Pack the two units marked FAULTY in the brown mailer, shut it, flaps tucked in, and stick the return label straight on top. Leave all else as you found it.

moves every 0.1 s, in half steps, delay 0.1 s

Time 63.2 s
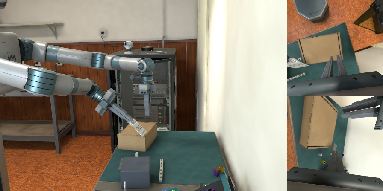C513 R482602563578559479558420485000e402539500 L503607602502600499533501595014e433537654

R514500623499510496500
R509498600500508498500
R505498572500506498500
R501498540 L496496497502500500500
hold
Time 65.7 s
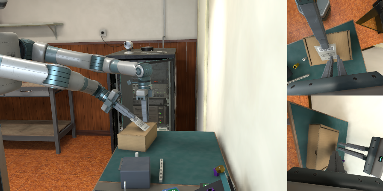C513 R483609590578557475555418483000e406540531 L499613590502600500533500595014e432540647

R483542506502496500500 L486530472
R486532504 L492528487
R490522501 L495528495
L496524499
L496516499
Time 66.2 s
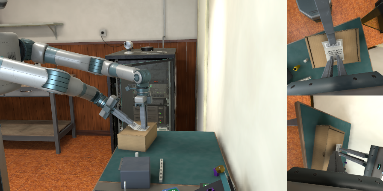C513 R481616591579557477555418483000e404545531 L497620585501600499533500595014e432542642

L496508499
R496498499500500500515
hold
hold
hold
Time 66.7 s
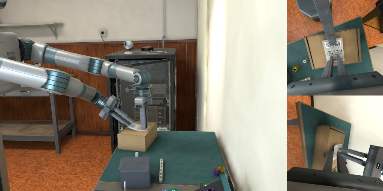C513 R481617591579557478555418483015e404546531 L497621585502600499533500595014e432543641

hold
hold
hold
R486498502
R472496506
R450488506e506478501 L496500499
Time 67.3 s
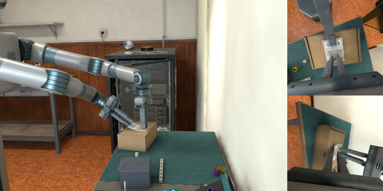C513 R480617591579557478555418483015e404546531 L497621585502600499533500595014e432543641

R434478500e509464495 L496492501
R423464478e512454470 L488484502
R421454450500500500540e509460442 L478476505
R431450418500500500540e510442420 L463478511
R442450396500500500540e508426406 L451488514
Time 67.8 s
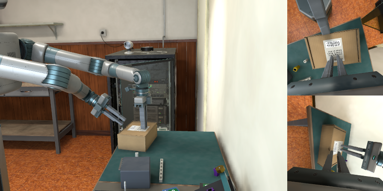C513 R467611588579557478555418484048e406537523 L496619585502600499533500595014e432543645

R453458387498500500540e502434407 L455506514
R460466392498502500540e496448406 L467518510
R472476419498502502533 L482520504
R481486448 L490518499
L494506499
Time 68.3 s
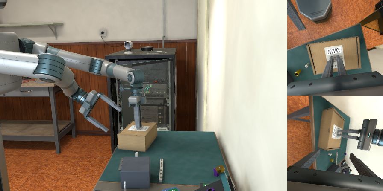C513 R459604569579557478555418484128e406527507 L489621588502600499533500595014e431545651

R495496491500500500500 L494498501
L490488501
L484478504
L471474508
L457482513
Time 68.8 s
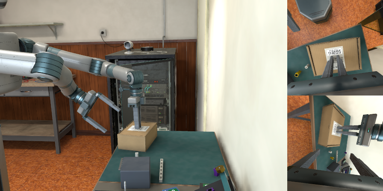C513 R458604567579557478555418484128e406527506 L488620588502600499533500595014e431545654

L455500514
L463514511
L476520505
L488520502
hold
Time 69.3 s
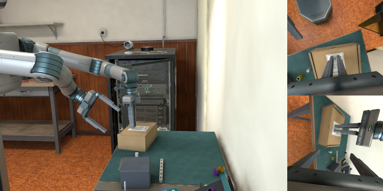C513 R458604567579557478555418484128e406527506 L481621590502600499533500595014e429547659

L496506499
hold
hold
R498498498 L496492501
L496478502500500500540
L496456517500500500540
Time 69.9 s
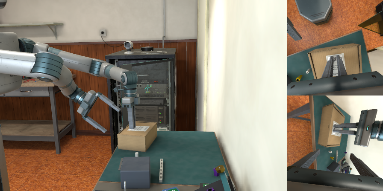C513 R458604567579557478555418484128e406527506 L481621590502600499533500595014e429547659

L498434533500498500540
L497424559500498500540
L496420581500500500540e497456569
L496426595500500500540
L496432597500500500532
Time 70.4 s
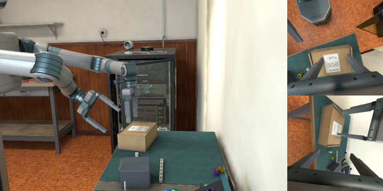C513 R458604567579557478555418484128e406527506 L481609600502600499532500595110e429540672

L496446579500500502500
L497458559
L498474533
hold
hold
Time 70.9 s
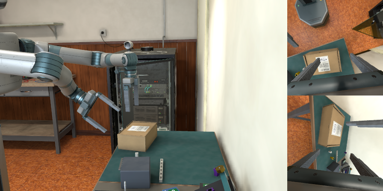C513 R458604567579557478555418484128e406527506 L481600614502600499532500595127e427536681

hold
hold
hold
hold
hold
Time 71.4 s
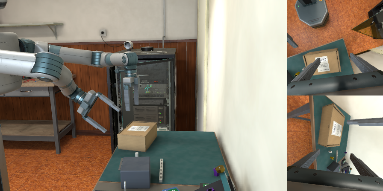C513 R458604567579557478555418484128e406527506 L481600614501600499532500595127e427536681

hold
hold
hold
hold
hold
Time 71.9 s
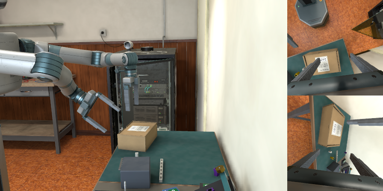C513 R458604567579557478555418484128e406527506 L481600614501600499532500595127e427536681

done
